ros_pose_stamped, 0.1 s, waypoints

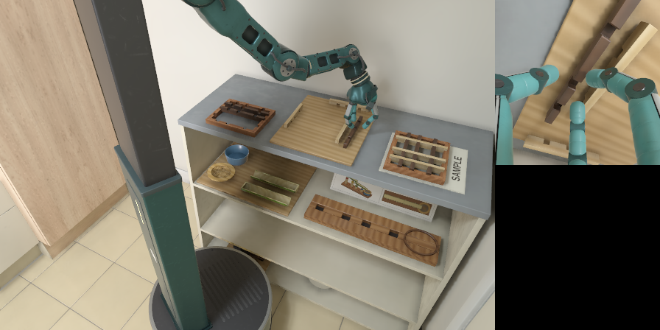R 610 -92 57, 0 0 -100, -48 88 0, 38, tips 0 -31 152, 17 10 153, -27 16 152. Base. Camera -279 -787 756, 40 65 -64, 84 -54 -2
pose: {position: {x: 0.6095, y: -0.0917, z: 0.0574}, orientation: {x: 0.246, y: -0.969, z: 0.001, w: 0.000}}
gripper: {position: 0.0377}
thumb: {thumb_x: 0.0000, thumb_y: -0.0311, thumb_z: 0.1521}
index: {index_x: 0.0167, index_y: 0.0096, index_z: 0.1528}
middle: {middle_x: -0.0269, middle_y: 0.0155, middle_z: 0.1523}
base: {forward: 0.0000, left: 0.0000, turn_left: 0.000}

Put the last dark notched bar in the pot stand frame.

pose: {position: {x: 0.6096, y: -0.0918, z: 0.0575}, orientation: {x: 0.252, y: -0.968, z: 0.002, w: 0.002}}
gripper: {position: 0.0386}
thumb: {thumb_x: 0.0000, thumb_y: -0.0312, thumb_z: 0.1515}
index: {index_x: 0.0169, index_y: 0.0100, index_z: 0.1536}
middle: {middle_x: -0.0277, middle_y: 0.0160, middle_z: 0.1526}
base: {forward: -0.0001, left: 0.0000, turn_left: -0.001}
